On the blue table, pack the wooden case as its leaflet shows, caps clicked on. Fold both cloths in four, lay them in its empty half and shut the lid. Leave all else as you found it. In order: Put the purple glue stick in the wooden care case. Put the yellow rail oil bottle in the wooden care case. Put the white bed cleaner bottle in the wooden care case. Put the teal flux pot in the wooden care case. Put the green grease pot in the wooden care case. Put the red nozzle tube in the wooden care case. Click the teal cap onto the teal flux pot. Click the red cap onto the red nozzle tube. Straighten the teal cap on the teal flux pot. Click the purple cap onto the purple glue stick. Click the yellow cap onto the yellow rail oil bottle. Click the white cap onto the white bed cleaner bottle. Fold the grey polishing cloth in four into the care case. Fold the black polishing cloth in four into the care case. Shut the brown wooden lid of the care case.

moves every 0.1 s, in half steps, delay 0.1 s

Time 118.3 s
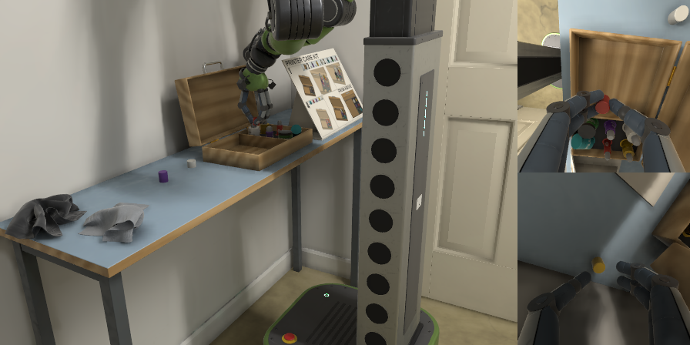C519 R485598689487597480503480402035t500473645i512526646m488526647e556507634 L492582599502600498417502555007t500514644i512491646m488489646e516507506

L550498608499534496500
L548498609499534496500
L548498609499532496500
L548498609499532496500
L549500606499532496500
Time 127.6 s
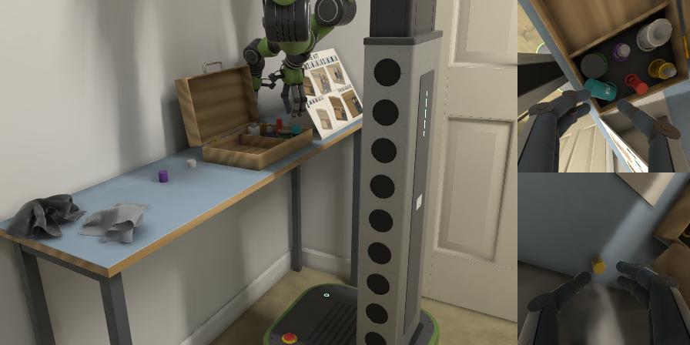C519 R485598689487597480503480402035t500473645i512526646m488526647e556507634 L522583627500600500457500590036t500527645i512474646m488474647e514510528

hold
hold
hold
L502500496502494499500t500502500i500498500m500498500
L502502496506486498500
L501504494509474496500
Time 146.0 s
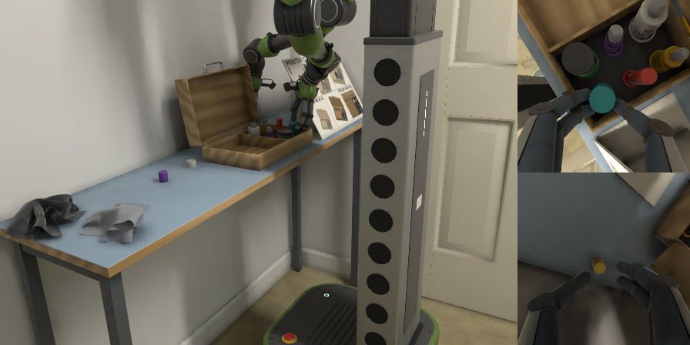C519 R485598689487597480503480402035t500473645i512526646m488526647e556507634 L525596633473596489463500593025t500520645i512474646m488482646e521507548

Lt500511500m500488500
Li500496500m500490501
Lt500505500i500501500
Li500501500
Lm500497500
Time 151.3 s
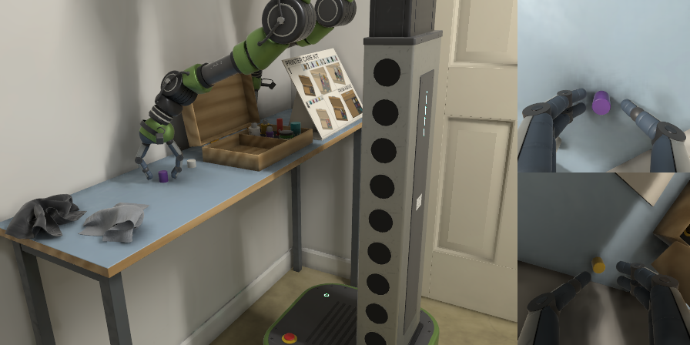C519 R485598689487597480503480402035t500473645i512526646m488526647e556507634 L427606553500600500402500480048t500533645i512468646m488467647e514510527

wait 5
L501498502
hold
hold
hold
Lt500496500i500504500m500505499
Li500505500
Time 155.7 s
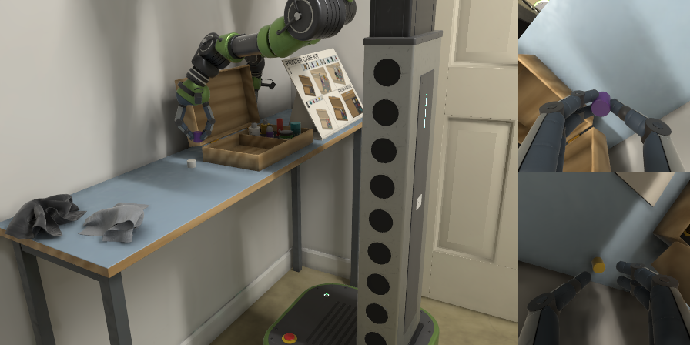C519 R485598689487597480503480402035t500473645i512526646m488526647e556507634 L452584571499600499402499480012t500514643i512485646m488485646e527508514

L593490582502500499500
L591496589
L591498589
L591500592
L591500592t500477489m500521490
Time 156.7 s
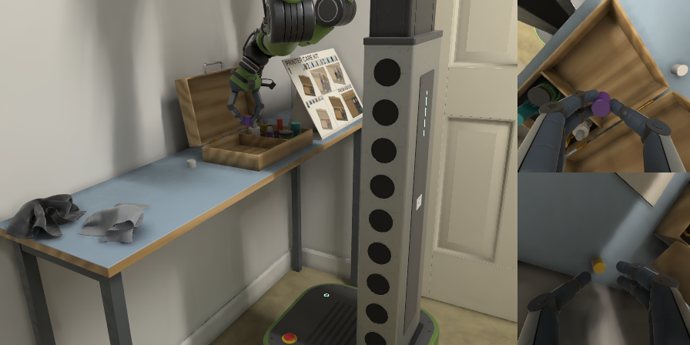C519 R485598689487597480503480402035t500473645i512526646m488526647e556507634 L486582605500600500402500480012t500514643i512485646m488485646e514509523

L574498600
L567502590
L557508577502500496500
L540518552
L523526530
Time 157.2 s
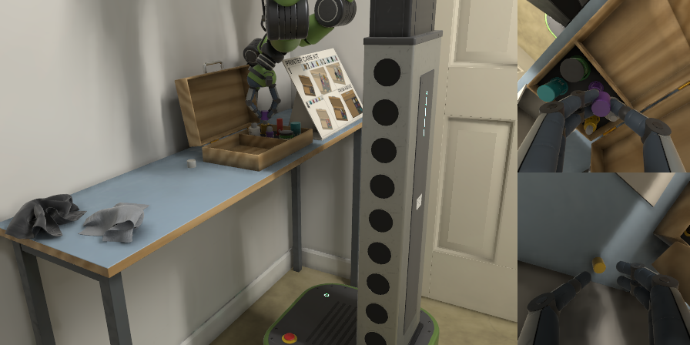C519 R485598689487597480503480402035t500473645i512526646m488526647e556507634 L499583623502600501402502480012t500514643i512485646m488485646e514509540

L510524510
L503516500
hold
hold
L502500499
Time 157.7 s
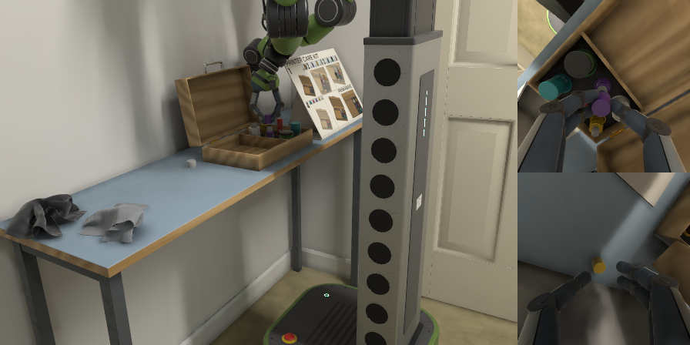C519 R485598689487597480503480402035t500473645i512526646m488526647e556507634 L501587625503600501402503480012t500514643i512485646m488485646e514508545

Lt500478489i500523489
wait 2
L500506497
L500512497
L502518499
L502520499
L502520499
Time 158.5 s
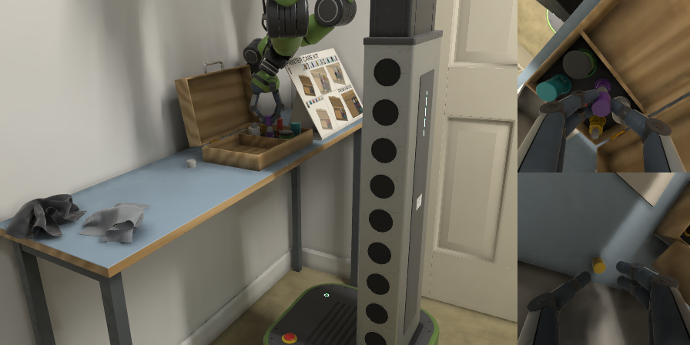C519 R485598689487597480503480402035t500473645i512526646m488526647e556507634 L501588625503600501402503480012t500515643i512485646m488485645e514508545

L500520497
L502518496
L501520494
L501524494
L501526494
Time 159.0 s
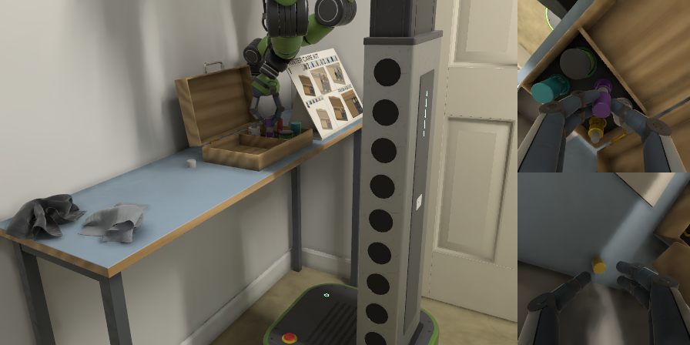C519 R485598689487597480503480402035t500473645i512526646m488526647e556507634 L501591626503600501402503480012t500515643i512486645m488486645e514507547

L501528492t500475487i500520492m500520491
L501522494
hold
L501508494
hold
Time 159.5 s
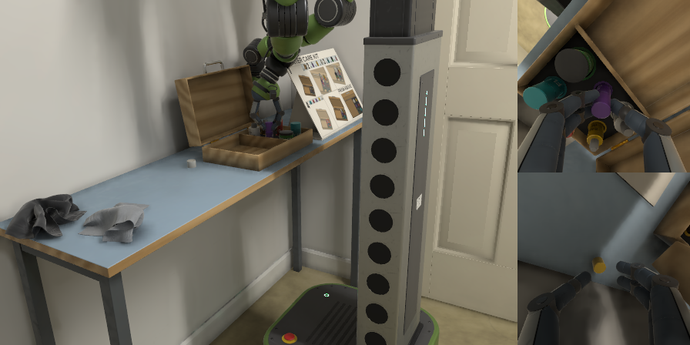C519 R485598689487597480503480402035t500473645i512526646m488526647e556507634 L501594626503600501402503480012t500515643i512486645m488486645e514507547

hold
hold
L499510496
L501514494i500521491m500519493
L500518493
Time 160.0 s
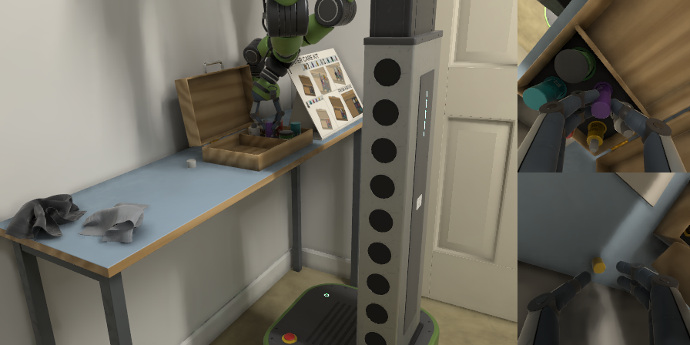C519 R485598689487597480503480402035t500473645i512526646m488526647e556507634 L501594625503600502402503480011t500515643i512486645m488486645e514507547

L500520493
L500524493
L501524492
L501524492
hold
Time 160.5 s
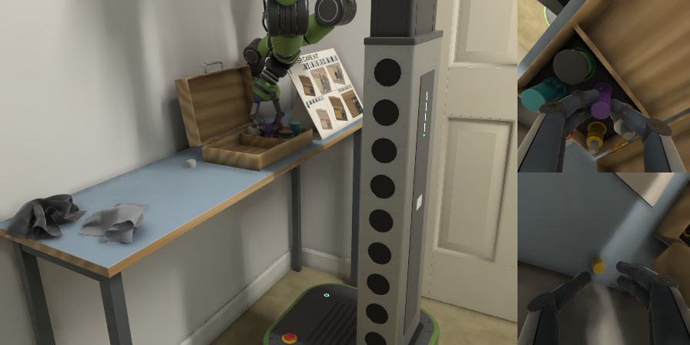C519 R485598689487597480503480402035t500473645i512526646m488526647e556507634 L501595625503600502402504480011t500514643i512485645m488486645e514507547

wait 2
L501526492
L500528490
hold
L501526492
L500518493
L501510494
L500502497
L502496499
L502492499
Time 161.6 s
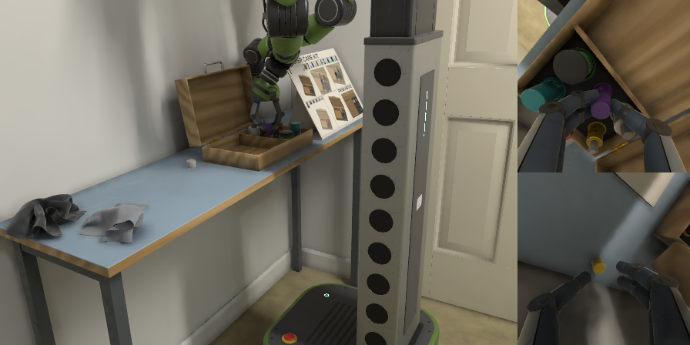C519 R485598689487597480503480402035t500473645i512526646m488526647e556507634 L501595625504600502402504480011t500514642i512485645m488485645e514508547

L502488499
L500488497t500477488i500521491m500520491
L500488497
hold
hold
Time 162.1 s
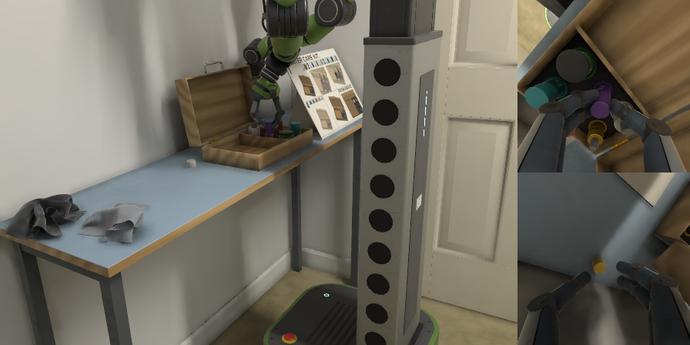C519 R485598689487597480503480402035t500473645i512526646m488526647e556507634 L501593625503600501402504480011t500514643i512485646m488485646e514508547

hold
hold
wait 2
L499500496
hold
hold
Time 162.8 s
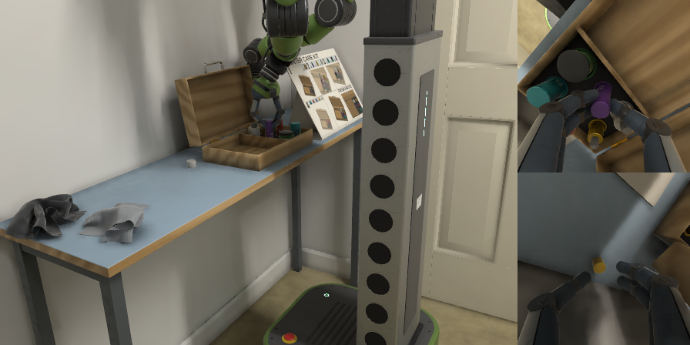C519 R485598689487597480503480402035t500473645i512526646m488526647e556507634 L501593625503600501402503480011t500514643i512485646m488485646e514508547

L499504496
L500508497
L500510497
L499508498
hold
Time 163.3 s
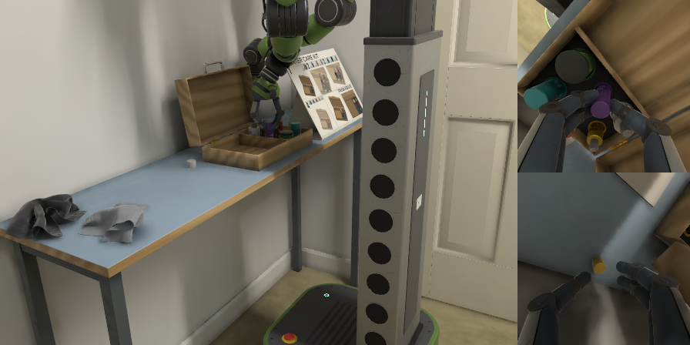C519 R485598689487597480503480402035t500473645i512526646m488526647e556507634 L501594625503600501402504480011t500514643i512485646m488485646e514508547

hold
L500502497
hold
L500500497
hold
Lt500482492i500517493m500516493
Lt500494498i500506498m500506498
Lt500501500i500499500m500499500
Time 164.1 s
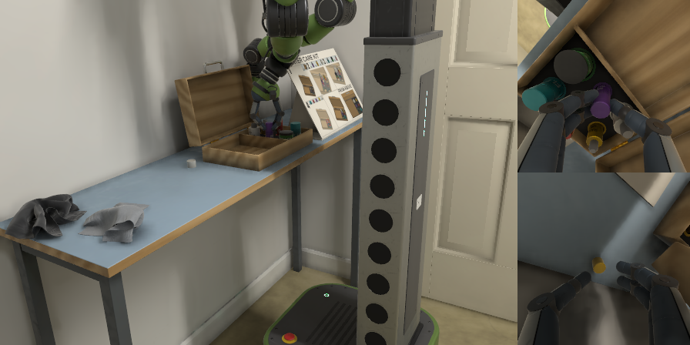C519 R485598689487597480503480402035t500473645i512526646m488526647e556507634 L501594625503600501402504480012t500514643i512485646m488485646e514507547

Lt500502500i500498500m500498500
Lt500503500i500497500m500497500
Lt500503500i500496500m500496500
Lt500513501i500487500m500486500
Lt500512502i500487501m500487501
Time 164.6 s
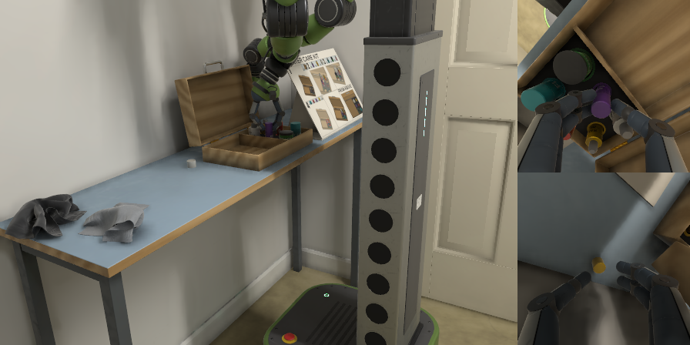C519 R485598689487597480503480402035t500473645i512526646m488526647e556507634 L501594625503600501402503480021t500519643i512480646m488481646e514508547

Li500491501m500491501
Lt500504501i500497500
hold
hold
Lt500501500
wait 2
L500478497
L499458496
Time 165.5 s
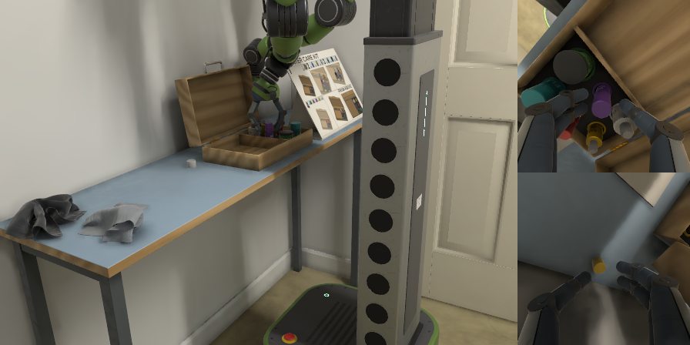C519 R485598689487597480503480402035t500473645i512526646m488526647e556507634 L501594625503600501402503480043t500531645i512470646m488470647e514507547

L490436487500502500500
L478432474
L455446454498506501500
L433468436500508503500
L418486419500512503500
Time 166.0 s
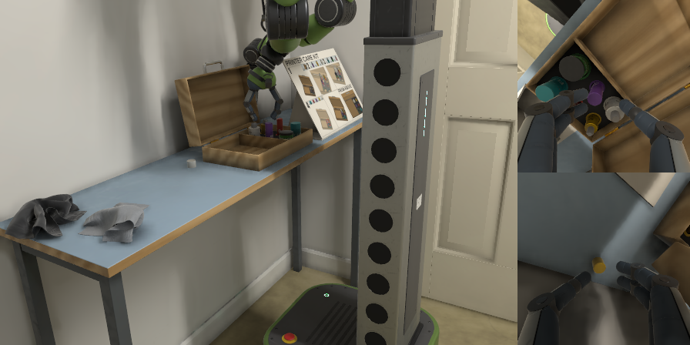C519 R485598689487597480503480402035t500473645i512526646m488526647e556507634 L497584621503600501402503481043t500531645i512470646m488470647e514509541

L410496413498512504500
L408500409499512506500
L408502409499512506500
L408504409499514506500
L409506411500514503500
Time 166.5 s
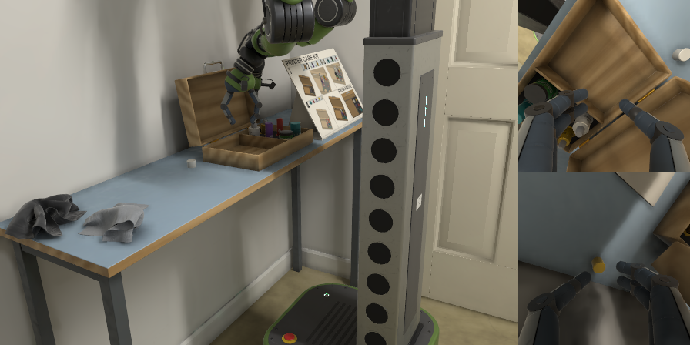C519 R485598689487597480503480402035t500473645i512526646m488526647e556507634 L479583605501600500401501489043t500531645i512470646m488470647e514509526

L409508411500516503500
L409508411500516503500
R500502500 L409510411500516503500
R500508500 L407512415500516503500
R500516503 L407520428500514503500
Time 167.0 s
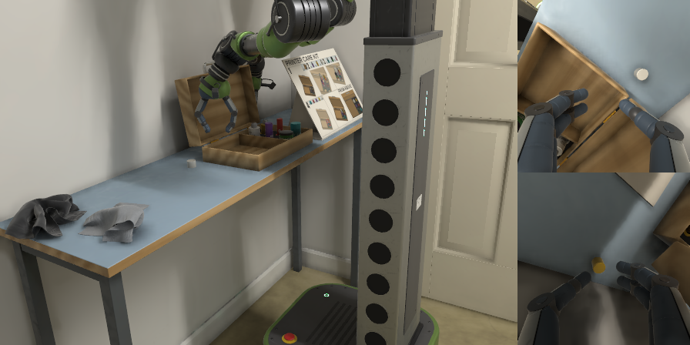C519 R485598689487597480503480402035t500473645i512526646m488526647e556507634 L462585589500600500400500500043t500531645i512470646m488470647e520509516

R500522503 L407532445500510503500
R498526504 L414552473
R500528503 L424570493501504502500
R500528500 L448584505
R500524500 L471586505
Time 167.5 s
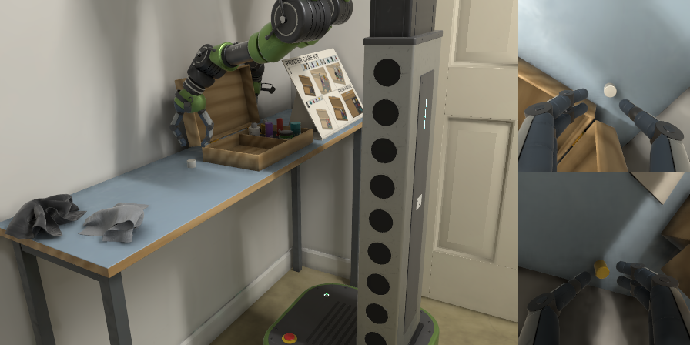C519 R485603689487597480503480402035t500473645i512526646m488526647e554506636 L445594581500600500400500506043t500531645i512470646m488470647e520509521

R502518499 L488576501
R503514498 L497560500
R503510498 L502540499
R502506499 L502524499
hold
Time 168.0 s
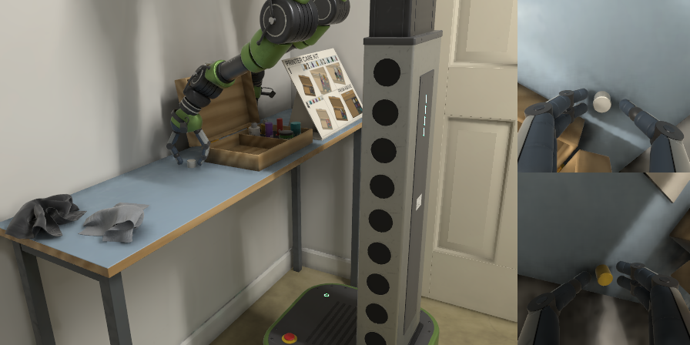C519 R485606689487597480503480402035t500473645i512526646m488526647e552505637 L442607582500600500400500506043t500531645i512470646m488470647e514510527

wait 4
Rt500499501
hold
R502500499 L503498500
hold
Rt500498500
hold
hold
Rt500505500i500495500m500495500 Lt500495500i500505500m500505500
hold
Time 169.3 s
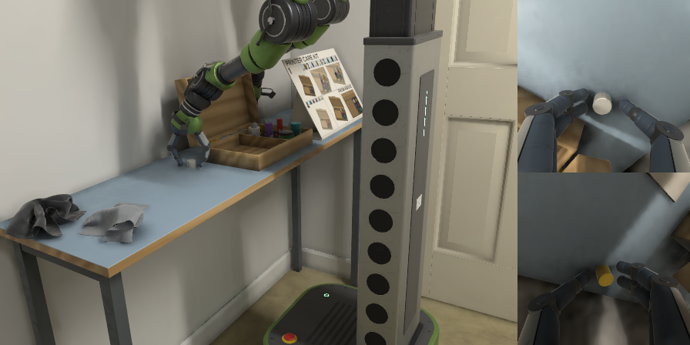C519 R485607690487597480503480402035t500473645i512526646m488526647e552505637 L442607582500600500400500506043t500531645i512470646m488470647e514510527

Rm500495500 Lm500505500
Rt500505500i500495500m500495500 Lt500496500i500504500m500505500
Rt500505500i500495500m500495500 Lt500496500i500504500m500505500
Rt500505500i500495500m500495500 Lt500496500i500504500m500505500
Rt500505500i500495500m500495500 Lt500496500i500504500m500505500
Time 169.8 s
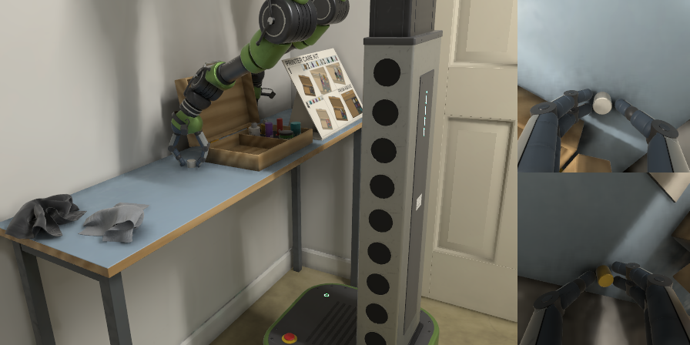C519 R485607690487597480503480402021t500481645i512519646m488519647e552505637 L442607582500600500400500506030t500524645i512476646m488477647e514510527

Rt500505500i500495500m500495500 Lt500496500i500504500m500505500
Rt500499500i500495500m500500499 Lt500496500i500504500m500505500
Ri500495500m500500499 Lt500496500i500504500m500505500
Rt500503499i500499500m500497499 Lt500501500i500504500m500501500
Rt500515495i500494497m500490497 Lt500501500i500504500
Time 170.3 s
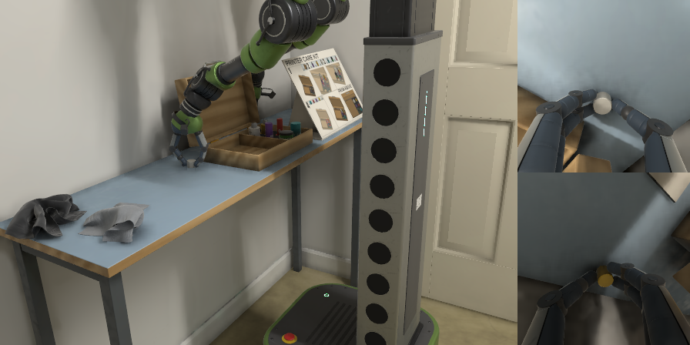C519 R485607690487597480503480402015t500482646i512513647m488517647e552505637 L442607582500600500400500506019t500519645i512482646m488483647e514510527

Rt500523490i500488494m500483494 Lt500493498i500503499m500506498
Ri500486493m500482493 Lt500481493i500510496m500514495
Rt500519490m500480492 Lt500477490i500513494m500517493
Ri500489495m500479491 Lt500480491i500514494
Rt500519490m500478491 Li500515494m500518493
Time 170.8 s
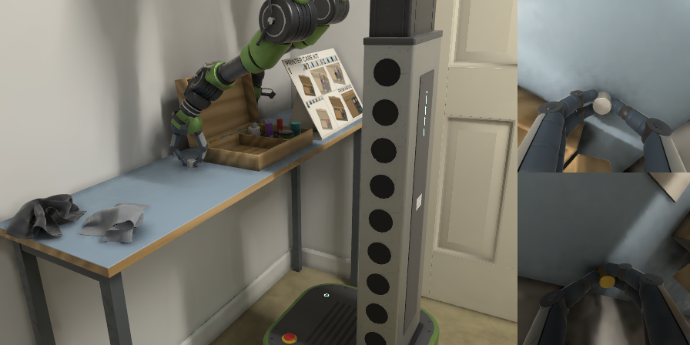C519 R485607690487597480503480402008t500487644i512509645m488517647e552505638 L442607582500600500400500506015t500517645i512483646m488484647e514510527

Rt500520490i500489495 Li500516494
Ri500488495m500477490 Li500517493m500519492
Lt500480491
Rt500521490m500476490 Li500518493m500519492
Rt500521489i500488495m500476489 Lm500520492
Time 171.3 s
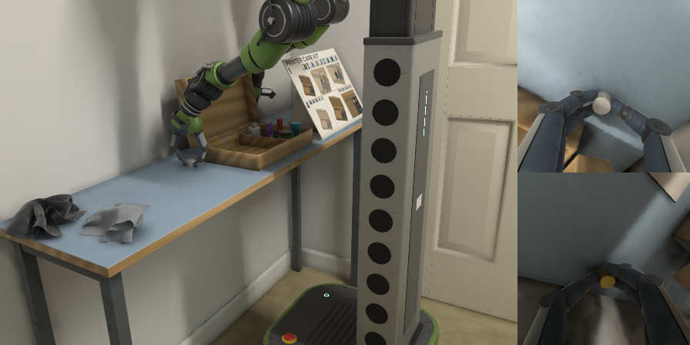C519 R485607690487597480503480402008t500488644i512509645m488517647e552505638 L442607582500600500400500506015t500516644i512483646m488484647e514510527

Rt500522489m500475489 Lt500479490i500518492
R502488499t500522488i500487494m500474488 Lt500478490i500519492m500520491
R503468498t500523488i500486494 Lt500478489m500521491
R515444496503506500500 Lt500477489i500520492
R538424494508514501500t500524487m500473487 Li500520491m500522490
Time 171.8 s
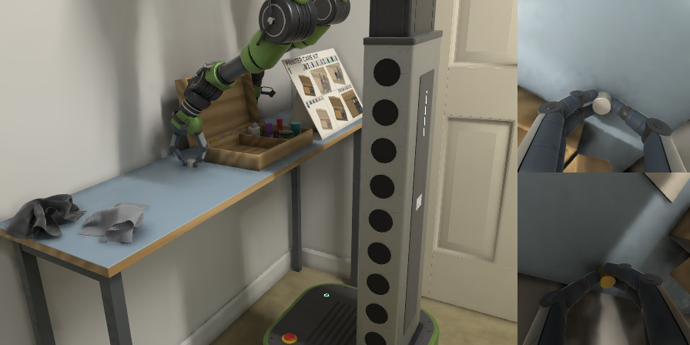C519 R485604690487597480503480402008t500488644i512508645m488517647e552506637 L442608582500600500400500506014t500516644i512484646m488485647e514510527

R557418489517522499500i500486493
R565420483525528496500m500472486 Lt500476488i500521491
R563432480530528492500 Lm500523490
R554446479534528489500 Lt500475487i500522490m500523489
R546462478536526485500 Lm500524489
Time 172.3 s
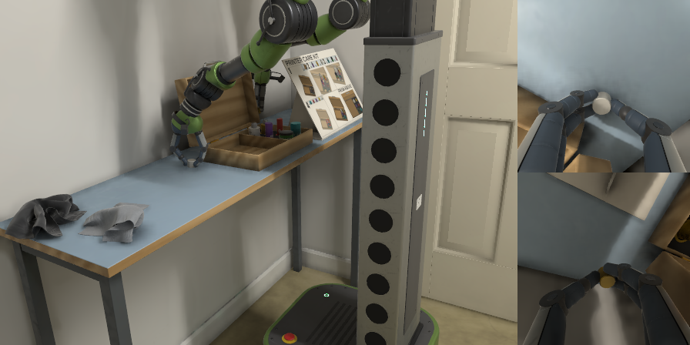C519 R495590688487599495488493401007t500488644i512508645m488516647e566509626 L442607582500600500400500506014t500516644i512484646m488485647e514510527

R540474477539524482500
R537488479541520481500
R534500482541516481500
R531510484544514482500
R529520482544510482500
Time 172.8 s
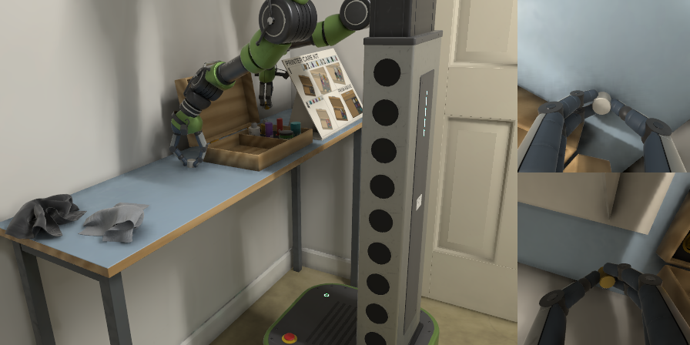C519 R502587684499598521475520405007t500488644i512508645m488516646e573510621 L442607582500600500400500506014t500516644i512484646m488485647e514510528

R528528484544508482500
R526534485543506480500
R525536483541506478500
R523534477542508476500
R518524468536512475500
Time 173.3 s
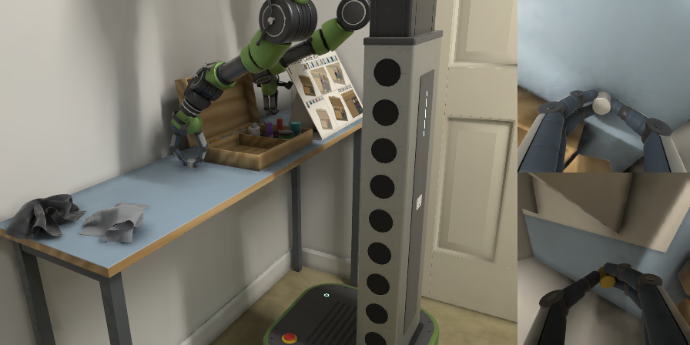C519 R508593682513587547475549417007t500488644i512508645m488516646e569509622 L442607582500600500400500506014t500516644i512484646m488485647e514510528

R514508459531520474500
R504484449519524478500i500487494m500471485
R492460440504526482500
R480442435487522493500
R470432432473516501500
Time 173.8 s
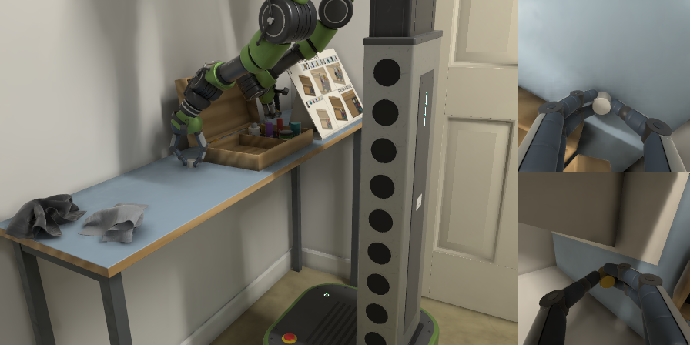C519 R509592674532576557474565429007t500488644i512508645m488516646e555508622 L442608582500600500400500506014t500516644i512484646m488485647e514510528

R466434436463508511500
R464442440458504517500 Lt500476489
R465454448457500523500
R469464453458498524500
R474474459461498528500
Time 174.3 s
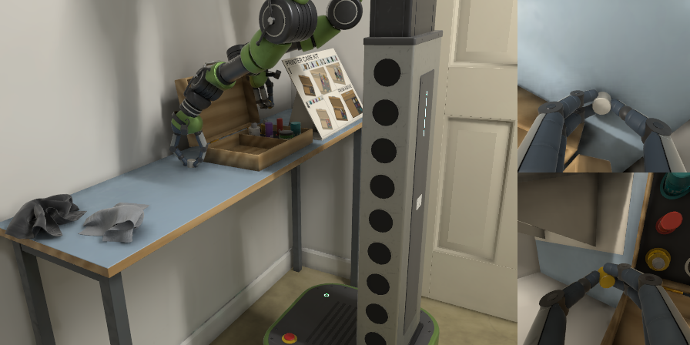C519 R502581662528589535465544417007t500488644i512508645m488516646e561509621 L442607582500600500400500506014t500516644i512484646m488485647e514510527

R480484460462498529500
R486492463463498531500
R493500465464500532500
R498508468466500534500
R504516472467504536500
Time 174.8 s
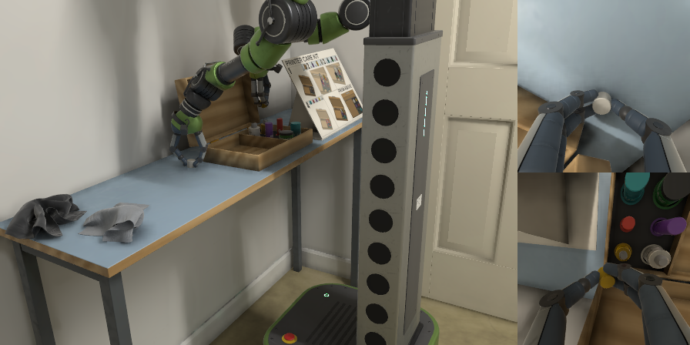C519 R498579654509599512461515409007t500488644i512508645m488516646e569509621 L442608582500600500400500506014t500516644i512484646m488485646e514510528

R511522474470504536500
R513524477473506533500
R513522480478506530500t500523488i500488495m500470484
R509516486483504523500
R507514490488502517500
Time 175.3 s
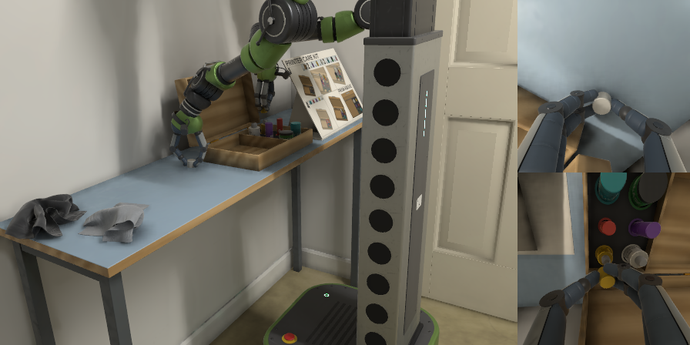C519 R499583649487599493458489410007t500488644i512508645m488516646e581509619 L442607582500600500400500506014t500516644i512484646m488485646e514510528

R505512494
hold
R503506498
R502504499
hold
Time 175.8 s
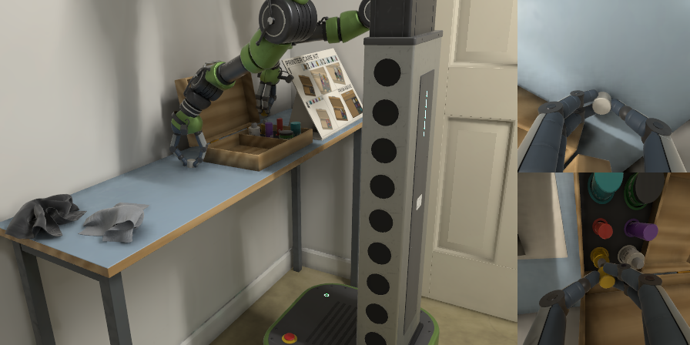C519 R500585648482598489458483411007t500488644i512508645m488516646e584509618 L442608582500600500400500506014t500516644i512484646m488485646e514510528

hold
hold
R502504499
R502510496
R502516496
R502520496
